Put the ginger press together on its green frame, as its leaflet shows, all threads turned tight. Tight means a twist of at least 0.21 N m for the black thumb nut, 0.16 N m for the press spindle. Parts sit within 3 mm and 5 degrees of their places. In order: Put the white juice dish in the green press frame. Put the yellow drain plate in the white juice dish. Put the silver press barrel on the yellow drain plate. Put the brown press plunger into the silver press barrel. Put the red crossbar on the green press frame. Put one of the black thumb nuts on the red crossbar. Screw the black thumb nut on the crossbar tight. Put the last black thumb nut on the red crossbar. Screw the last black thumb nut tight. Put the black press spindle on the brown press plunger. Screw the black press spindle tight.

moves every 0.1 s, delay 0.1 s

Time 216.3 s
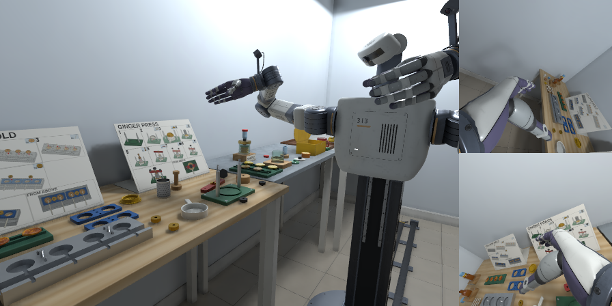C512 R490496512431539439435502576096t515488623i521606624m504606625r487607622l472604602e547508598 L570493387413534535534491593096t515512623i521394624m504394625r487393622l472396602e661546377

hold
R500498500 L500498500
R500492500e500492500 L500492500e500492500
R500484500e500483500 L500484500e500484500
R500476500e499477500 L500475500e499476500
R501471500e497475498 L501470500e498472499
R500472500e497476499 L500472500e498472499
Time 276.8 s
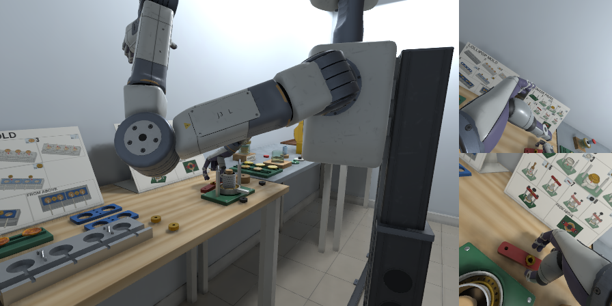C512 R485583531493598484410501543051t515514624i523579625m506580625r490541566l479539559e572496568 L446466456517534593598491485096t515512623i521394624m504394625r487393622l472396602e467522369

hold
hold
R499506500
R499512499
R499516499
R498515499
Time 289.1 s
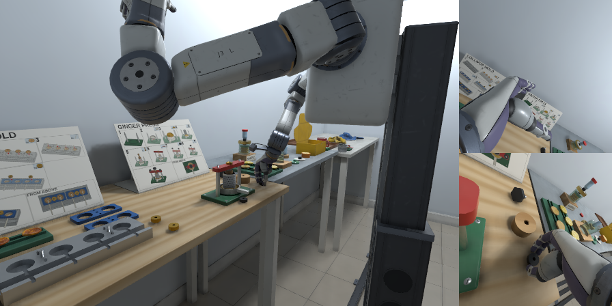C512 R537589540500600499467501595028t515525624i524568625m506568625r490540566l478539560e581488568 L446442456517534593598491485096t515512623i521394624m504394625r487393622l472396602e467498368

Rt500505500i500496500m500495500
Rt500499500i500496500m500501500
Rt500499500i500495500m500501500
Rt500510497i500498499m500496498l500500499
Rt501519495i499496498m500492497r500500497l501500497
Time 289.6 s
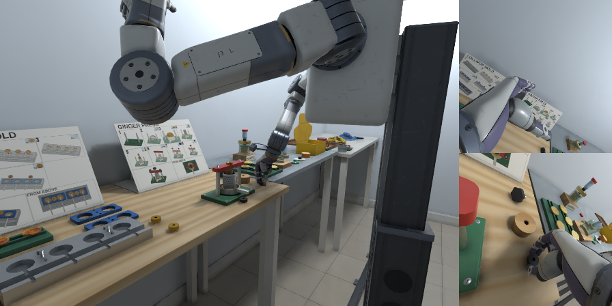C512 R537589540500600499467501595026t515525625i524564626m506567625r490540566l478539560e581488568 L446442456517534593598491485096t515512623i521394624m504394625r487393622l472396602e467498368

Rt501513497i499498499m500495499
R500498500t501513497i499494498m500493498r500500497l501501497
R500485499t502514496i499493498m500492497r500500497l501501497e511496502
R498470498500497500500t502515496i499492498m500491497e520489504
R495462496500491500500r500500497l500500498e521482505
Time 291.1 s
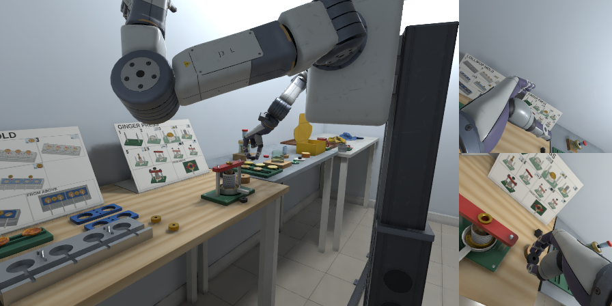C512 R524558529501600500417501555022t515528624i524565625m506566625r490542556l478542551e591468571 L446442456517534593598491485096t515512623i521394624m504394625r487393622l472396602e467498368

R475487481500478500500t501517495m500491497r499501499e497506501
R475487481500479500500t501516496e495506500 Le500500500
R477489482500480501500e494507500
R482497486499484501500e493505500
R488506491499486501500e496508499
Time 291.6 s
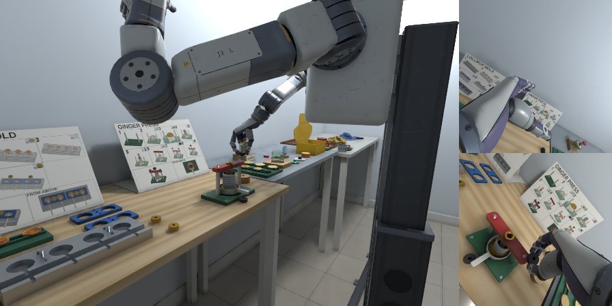C512 R513552520501600500403501524022t515528625i524565625m507566625r490543556l478542551e590470571 L446442456517534593598491485096t515512623i521394624m504394625r487393622l472396602e467498368

R495508495499477500500e509505500
R499505499500463500500e514493501
R500500501500463501500t502517495
R500498501500478501500t502519494i498491497m499490496
R500499500t502521493i498490497m499489496
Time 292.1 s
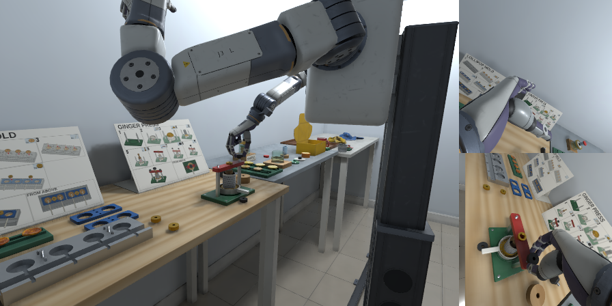C512 R511554518500600500402500479022t516528625i524565625m507566625r490543556l478542551e592469571 L446442456517534593598491485096t515512623i521394624m504394625r487393622l472396602e467498368

Rt502522492m499488495
Rt501515495i499493498m500492497
hold
Rt501515496
hold
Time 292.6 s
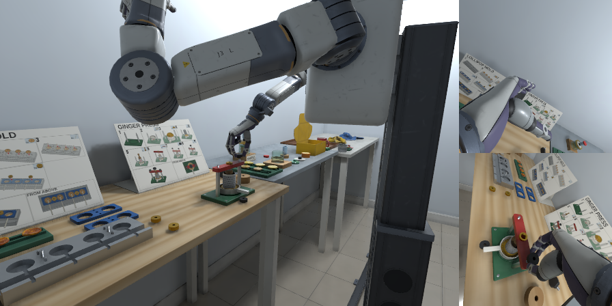C512 R511554518501600500403501476022t516528624i524565625m506566625r490543556l478542551e592468571 L446442456517534593598491485096t515512623i521394624m504394625r487393622l472396602e467498368

hold
R501505499501500501500
R502509499501500502500
R503508499501500502500e504511499
hold
Rt501519494i499493498m500492497
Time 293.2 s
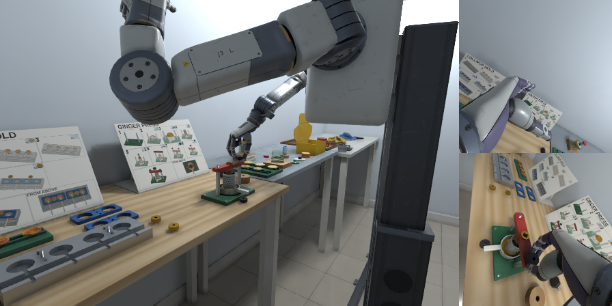C512 R511556518499600501403499476022t516528624i524564625m506565625r490543556l478542551e593470571 L446442456517534593598491485096t515512623i521394624m504394625r487393622l472396602e467498368

Rt502521493i499491497m500490496
Rt502523492i498490497m500489496
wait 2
R500502500500519499500
R500502500500538499500
R500501499500552500500
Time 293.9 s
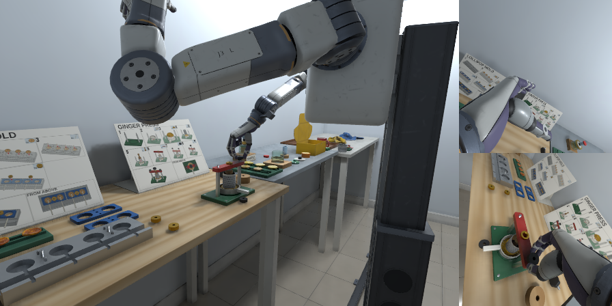C512 R512556518499600502402499482021t515529624i523564625m506565625r490543556l478542551e593472571 L446442456517534593598491485096t515512623i521394624m504394625r487393622l472396602e467498368

R499501500501557500500e456525495
R499501500501559500500
R499502500501559500500
R499502499500560499500e440524481
R500502499500560499500e438509478
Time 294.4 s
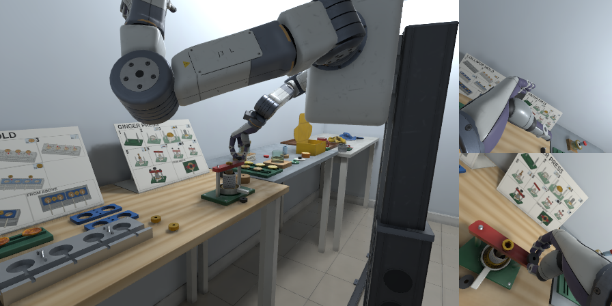C512 R511556518500600502425499567022t515528624i523564625m506565625r490543556l478542551e574485567 L446442456517534593598491485096t515512623i521394624m504394625r487393622l472396602e467498368

R500502499500560498500e438491477
R500501500501559498500e443478477
R500501500501560498500e451472478
R500501500501560499500e461470480
R500501500500560499500e471471483
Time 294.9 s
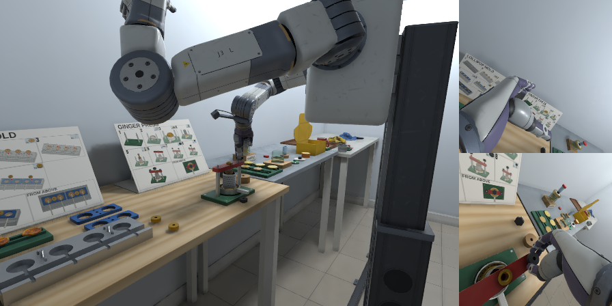C512 R511556518502600501523499597021t515529624i523564625m506566625r490543556l478542551e545478555 L446442455517534593598491485096t515512623i521394624m504394625r487393622l472396602e467498368

R500501500500560499500e484484490
R500501500500560499500
R500501499500559500500
R500501500499559500500
R500501500499559500500
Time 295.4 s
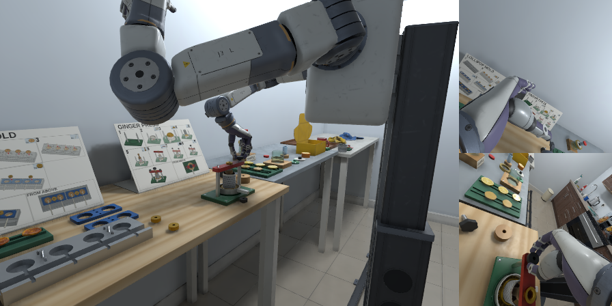C512 R511556518502600499590498544021t515529624i524565625m506566625r490543556l478542551e542476553 L446442456517534593598491485096t515512623i521394624m504394625r487393622l472396602e467498368

R500501500499560500500e525508515
R500501499500560500500
R500501499500559500500
R500501499500559500500
R500501499499559501500t501521493
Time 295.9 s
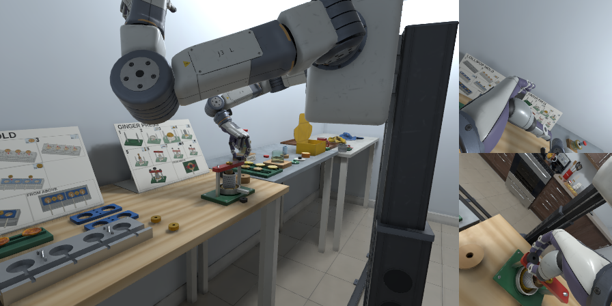C512 R511556519501600498581498442022t516529624i524565625m506565625r490543556l478542551e558480562 L446442456517534593598491485096t515512623i521394624m504394625r487393622l472396602e467498368

R500501499500560501500
R500501499500559501500
R500501499500560500500t501519494i499490497m500490496
R500501499500559500500t500509498i499496499m500495499
R500501500500558501500t500499500i500501500m500501500
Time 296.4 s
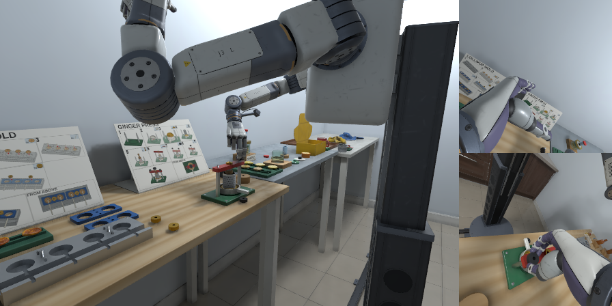C512 R511556518499600499507499400022t516528624i524564625m506565625r490543556l478542551e578480569 L446442456517534593598491485096t515512623i521394624m504394625r487393622l472396602e467498368

R500501499499544501500t500498500i500503500m500503500
R500501500499523501500t500496500i500505500m500504500
Rm500503500
R499500500
Rr500499502l500499501
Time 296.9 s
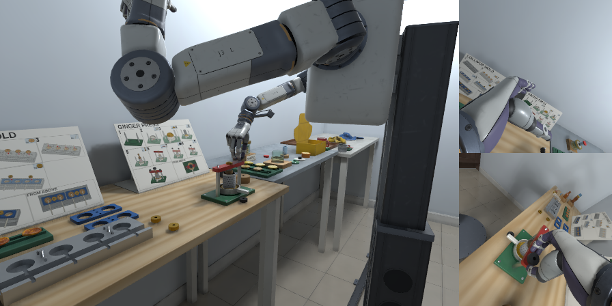C512 R512556518498600499450498413030t516524624i524569625m506569625r490543556l478542551e591478570 L446442456517534593598491485096t515512623i521394624m504394625r487393622l472396602e467498368

R500499500500495501500t500499500m500501500r500498506l501498505
R501500500501477500500r500499505l500499504
R500501500501457500500i500501500l501498504
R499501500500443500500r501498503l501498503
R498500500499440500500r501498504l501499503e447506491
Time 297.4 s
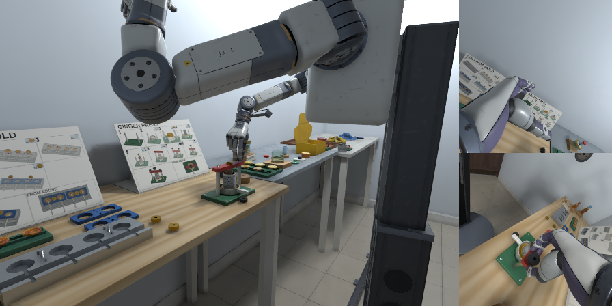C512 R512557518498600499485499401033t515523624i524570625m506571625r490541561l478539556e581480569 L447442456517534593599491485096t515512623i521394624m504394625r487393622l472396602e467497368

R499499499499441499500r500499503
R500499499500441499500
R500499500501441500500r500501501l500500501
R500500500501440500500r500501501
R499500500501440500500e457494481
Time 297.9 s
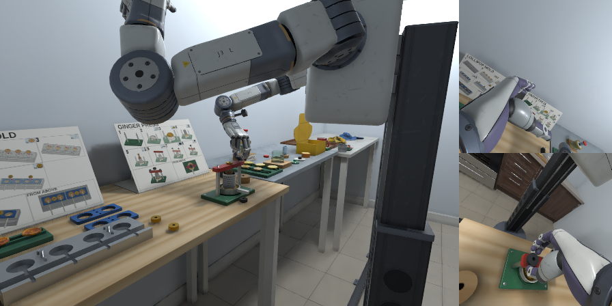C512 R511556518499600497566498425033t515523624i524571625m506571625r490540565l479539559e562482564 L446442456517534593598491485096t515512623i521394624m504394625r487393622l472396602e467498368

R499500500501440500500
R499499500501441500500
R500499500501441500500
R500500500501441500500e476480486
R500500500501441500500e480475488
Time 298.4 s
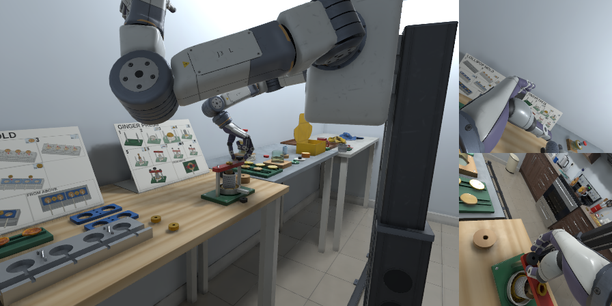C512 R511556518501600498599499514033t515523624i524571625m506571625r490540566l479539559e546479556 L446442456517534593598491485096t515512623i521394624m504394625r487393622l472396602e467498368

R500500500500441500500
R500500499500442500500
R501500500500442501500e500482500
R500499500500442501500e507484506
R500500500500442500500
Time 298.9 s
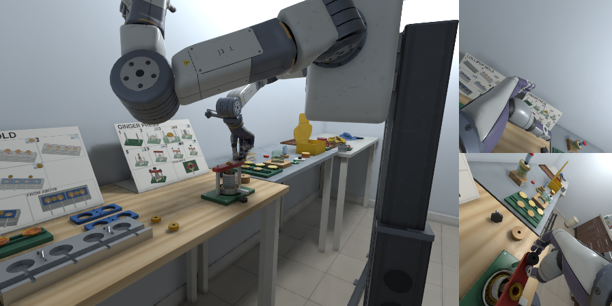C512 R511556518501600500544500590033t515523624i524571625m506571625r490540566l479539559e541469552 L446442455517534593598491485096t515512623i521394624m504394625r487393622l472396602e467497368

R500500500500442500500
R500500500499442500500e533495520
R500499499499441501500e553506531
R501500500499442501500e570519534
R501500501499441501500e583524531 Le500501500
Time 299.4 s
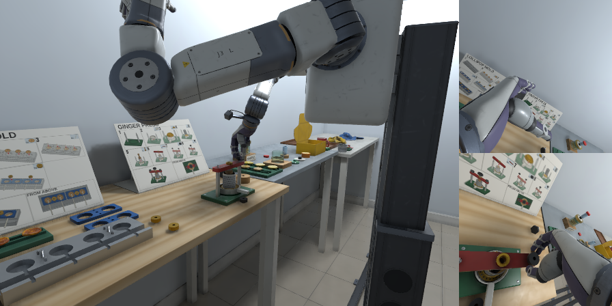C512 R511556518502600500450501586033t515523624i524571625m506571625r490540566l479539559e553465560 L446442455517534593598491485096t515512623i521394624m504394625r487393622l472396602e467498368

R500500501499441501500e589526523
R500499502499442501500t500505500i500496500m500495500e577513513
R500500502499444501500
R499500502499447501500i500496500m500498500
R498499501499464502500t499504500i500496500m500502500
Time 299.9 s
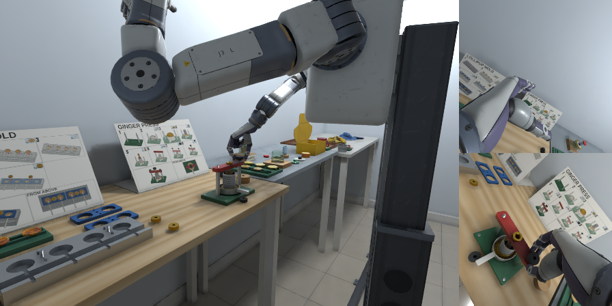C512 R512556518502600501400502507027t516526624i524568625m506568625r490540566l479539559e587472571 L446442456517534593598491485096t515512623i521394624m504394625r487393622l472396602e467498368

Rt499499500i500496500
Ri500496500m500501500
Ri500495500
Rt500506499i499499500m500498500
Rt501513497i499497498m500495498r500500498l500501498
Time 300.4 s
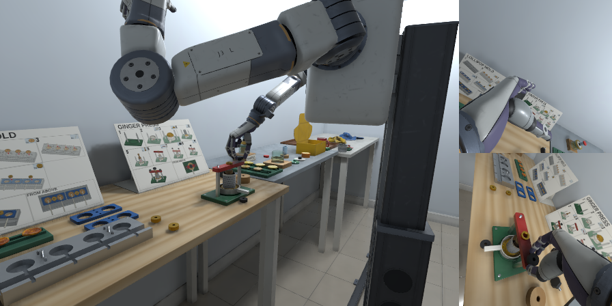C512 R511556518500600500403500476027t515525625i524563626m506570625r490540566l479539559e590468571 L446442456517534593598491485096t515512623i521394624m504394625r487393622l472396602e467498368

R500500501500502499500t501513497i499496498r500500497l501500497
R500501500500517499500t500513497m500496499r500500497l501501497
R499500500500537499500t500514496i499493498m500496499r500500497l501501497e493520500
R499500500500551500500t501516495i498492497m500494498r500500497
R499500501501557501500t503518494i498490497m499492497r500500497l500500498e462523496
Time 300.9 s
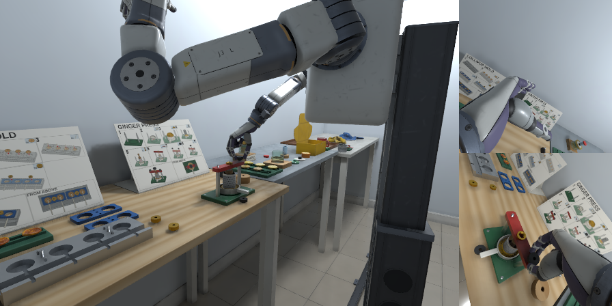C512 R512556518501600499401502515022t514529624i524564625m507567625r490540561l479540555e587474571 L446442456517534593598491485096t515512623i521394624m504394625r487393622l472396602e467498368

R499500501501559501500t503520494i498489497m499491497r500500497l500500498
R499500501501560500500t503521493l500500498
R499500501501560499500r500501498l500501498
R500500501501559499500e444516479
R501500501500558499500r499501498e445497478
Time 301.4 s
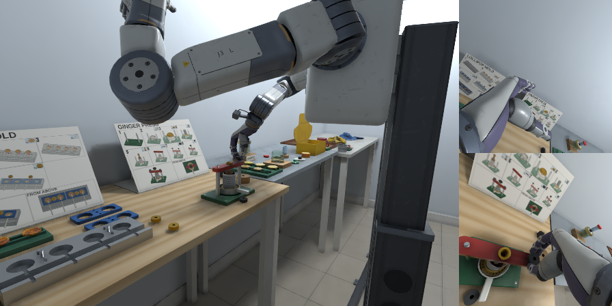C512 R511556518500600499449501586022t515529624i524564625m506567624r490541558l479541552e568483566 L446442456517534593598491485096t515512623i521394624m504394625r487393622l472396602e467498368

R501500501500558499500t503520494r499501499l500501499e447480478
R501500500501559499500t503514496i498491497m500495498r500501499e452473478
R501500500501560499500r500501499e460470479
R501500500500560499500r500501499e474478485
R501499500499559499500t502515496m500494498e486486491
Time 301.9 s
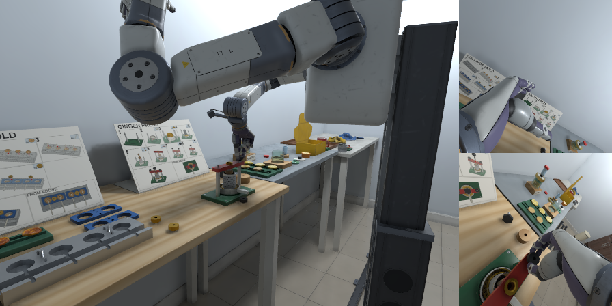C512 R511556518500600500542500591022t516529624i524565625m506567624r490542556l478542551e545476555 L446442456517534593598491485096t515512623i521394624m504394625r487393622l472396602e467498368

R502500499499559499500t502517495i499489497m500493498e497497498
R501500499500559499500t502518495
R501500499500559500500t501515496i498490497m500494498
R501500499500559500500t501517495i498489497m500493498
R501500498500558500500t502519494i497488496m500492497
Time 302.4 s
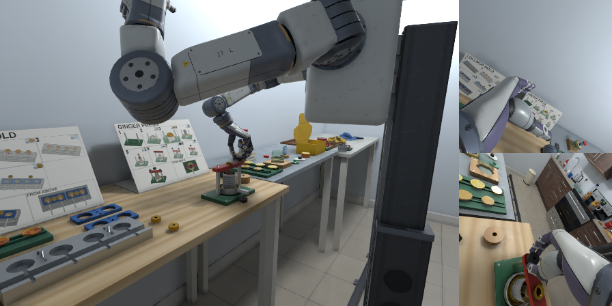C512 R511556518500600500599500515022t516529624i524565625m506567625r490543556l478542551e543475554 L446442456517534593598491485096t515512623i521394624m504394625r487393622l472396602e467498368

R501500498499559500500t502521493
R501500498499558500500m500492497
R500500498500558500500i498487496
R500500498500558500500t501521493
R500500498500558501500
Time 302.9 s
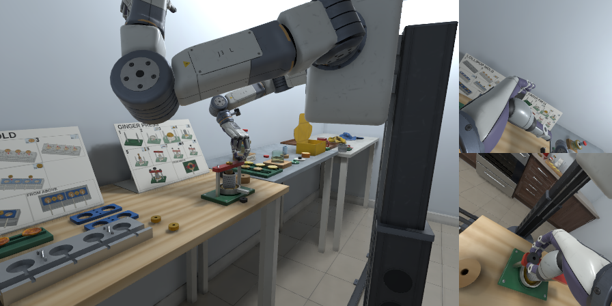C512 R511556519501600500560500420022t516529624i524564625m506566624r490543556l478542551e562480564 L446442456517534593598491485096t515512623i521394624m504394625r487393622l472396602e467498368

R500500498500559501500
R500500498500559501500t501519494i498489497m500493498
R499500498500558500500t500509498i499495499m500497499
R499500499500558500500t501500500i500501500m500501500e546489507
R499499499500543501500t500498500i500503500m500503500
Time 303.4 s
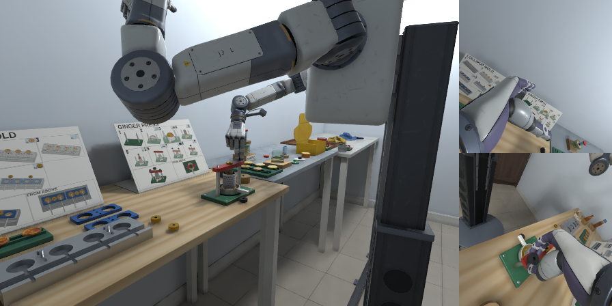C512 R512556518501600500478500403023t516527624i524564625m506566624r490543556l478542551e581479569 L446442456517534593598491485096t515512623i521394624m504394625r487393622l472396602e467498368

R499499499499523501500t500497500i500505500m500504500
hold
Rm499500500
Rm500499500
R500500500501493500500t501500499
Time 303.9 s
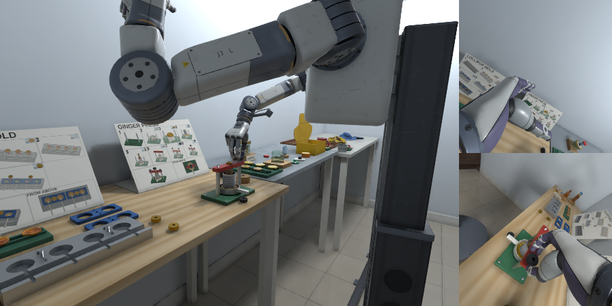C512 R511556518501600499450499413031t516524625i524569625m506569624r490543556l478542551e589476570 L446442456517534593598491485096t515512623i521394624m504394625r487393622l472396602e467498368

R500501500501474500500
R500501500500455500500t501500500
R499500500499444500500t500499500i500501500r500498502l500499501
R499500500499441500500t499499501m500501501r500498506l501498505
R499500499500440500500r500500505l500499504
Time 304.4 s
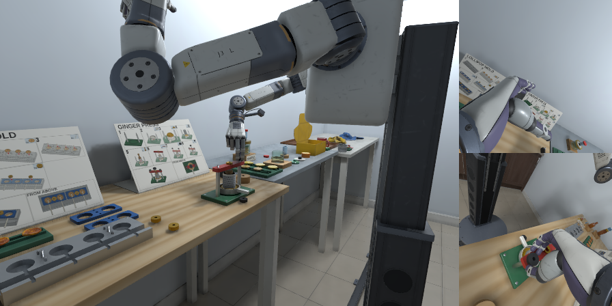C512 R511556518500600500506500400031t516523624i524570625m506569625r490541557l478541551e579479569 L446442456517534593598491485096t515512623i521394624m504394625r487393622l472396602e467498368

R500500499500441500500r500500503l500499503e447499484
R500499500500441500500m500501500r500500502l500500502
R500499501500441500500r500500502
R500500500501441500500r500500502l500500502
R500500500501441500500r500500502
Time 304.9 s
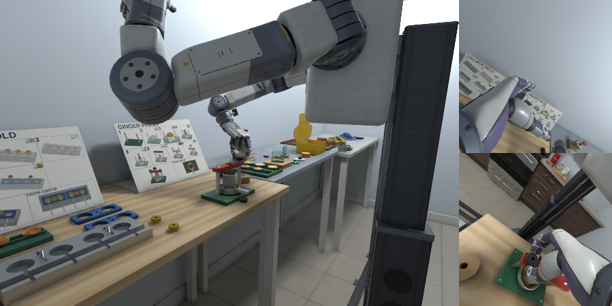C512 R511556518500600499586499450033t516523625i524570625m506571625r490541563l478540556e556479562 L446442456517534593598491485096t515512623i521394624m504394625r487393622l472396602e467498368

R500500500501441500500r500500502l500500502
R500500501501441500500r500500502e476489486
R500500501501441500500l501500501
R500500500500442500500r500499501
R500500500500442500500l501499501
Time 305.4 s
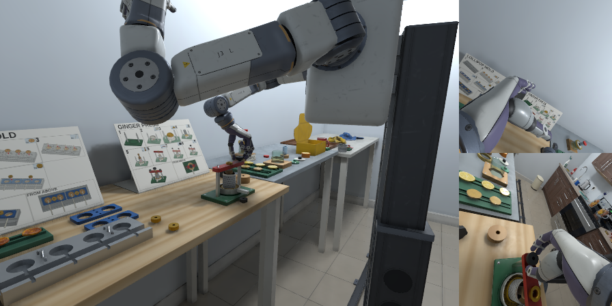C512 R511556518500600500585500552033t516523625i524570625m506571625r490541566l479540559e542475553 L446442456517534593598491485096t515512623i521394624m504394625r487393622l472396602e467498368

R500500500500441500500
R500500500500441500500e500482501
R500500500500442500500
R500500500500442500500
R500500500500442500500
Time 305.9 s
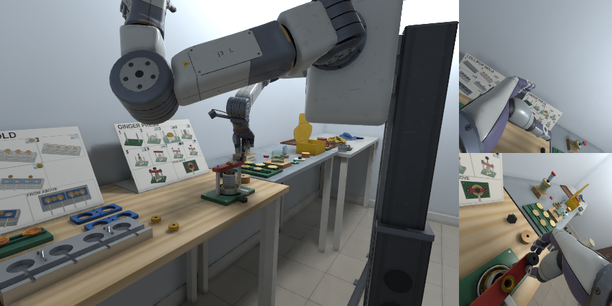C512 R511556518501600500504500600033t516523625i524570625m506571625r490540566l479539560e543467554 L446442456517534593598491485096t515512623i521394624m504394625r487393622l472396602e467498368

R500500500499442500500e536496522
R500500500499441501500e555507531
R501500500499441501500e571518533
R501500500499441501500e581521528 Le500501500
R500500501500441501500e584521521
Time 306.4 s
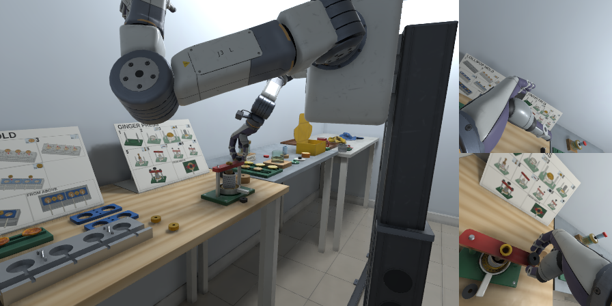C512 R511557517502600499419502559033t516523625i524570625m506571625r490540566l479539560e569470567 L446442456517534593598491485096t515512623i521394624m504394625r487393622l472396602e467498368

R500499502500442502500t499506500i500495500m500495500
R500500502500443501500
R499499501499448501500t500506500i499495500m500495500
R498499501499466501500t500506500i499500500m500500499
Rt500507498i499497499m500497499
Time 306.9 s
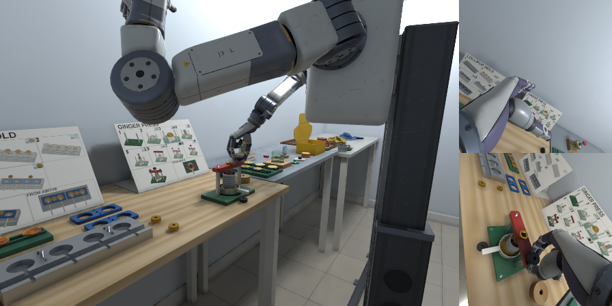C512 R512556518501600500402501482025t515527625i524566626m506567626r490540566l479539560e588468571 L446442456517534593598491485096t515512623i521394624m504394625r487393622l472396602e467498368

Rt501516495i499493498m500493498r500500497l500500498
Rt501524491i499489497m499489496
Rt501523492r500500497l501500497
R499500500500513500500t500517494i499493498m500493497r500500497
R498500500500534500500t500519494i499492498m500492497r500500497l501501497
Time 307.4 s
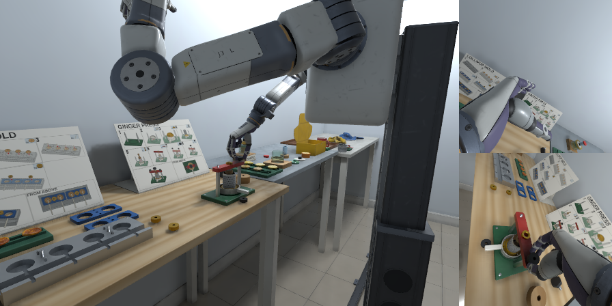C512 R512556518500600500403500477022t516529624i524564625m506566625r490540563l479539557e589466571 L446442456517534593598491485096t515512623i521394624m504394625r487393622l472396602e467498368

R498500501500552500500t501522493i499491498m500491497r500500497e488536499
R498499501500559500500t502523492i498491497m500490496r500500497l500500498
R499500501500560500500i498491497r500501497l500500498e452527491
R499500501501560500500l500500498
R499499501501560499500l500501498e440520482
